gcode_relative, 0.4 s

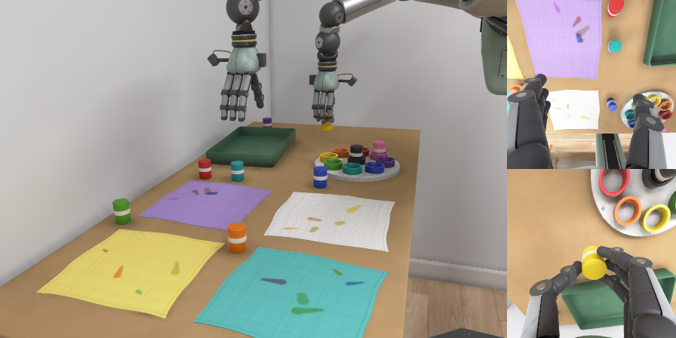R 564 -206 118, 0 -1 -100, 0 100 -1, 30, tips 0 -21 144, 23 17 145, 0 27 147, -23 16 145. L 638 210 223, 0 0 -100, 0 -100 0, 126, tips 0 76 145, 23 -74 147, 0 -74 147, -23 -74 147. Base. Camera 134 1188 443, 43 -84 -33, -90 -44 -4

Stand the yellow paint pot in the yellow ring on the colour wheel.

T1 G91 G1 X-26.0 Y74.2 Z-0.2 A0.0 B0.0 C0.0 S15.5
T2 G91 G1 X0.0 Y0.4 Z0.0
